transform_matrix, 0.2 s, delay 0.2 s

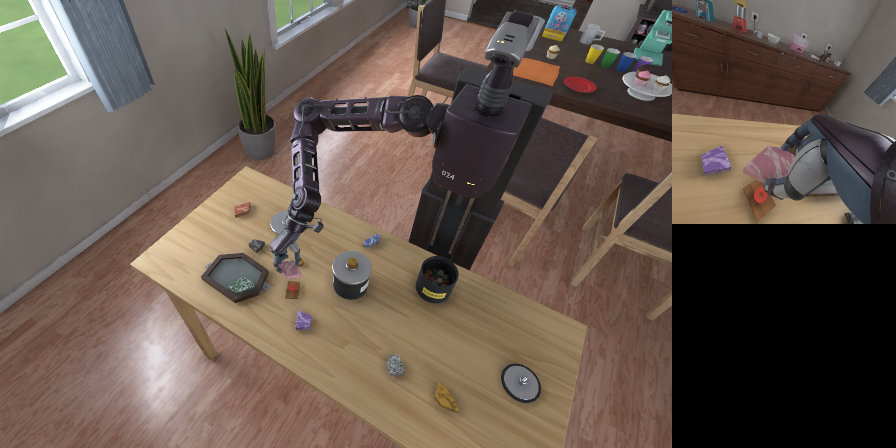R 475 -320 138, 17 30 -94, 86 -51 0, 25, tips 11 13 105, 12 64 105, 5 38 53, -8 36 47, -18 35 43. Base. Camera 937 104 1049, -56 -33 -76, -53 85 2
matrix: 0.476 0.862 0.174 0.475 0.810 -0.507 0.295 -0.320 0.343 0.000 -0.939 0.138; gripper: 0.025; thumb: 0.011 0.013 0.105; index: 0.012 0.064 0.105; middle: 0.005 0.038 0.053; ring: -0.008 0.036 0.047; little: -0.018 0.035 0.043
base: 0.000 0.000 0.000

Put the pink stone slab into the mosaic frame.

matrix: 0.789 0.543 0.288 0.487 0.512 -0.840 0.180 -0.403 0.339 0.005 -0.941 0.119; gripper: 0.010; thumb: 0.013 0.034 0.101; index: 0.015 0.043 0.101; ring: -0.009 0.036 0.047
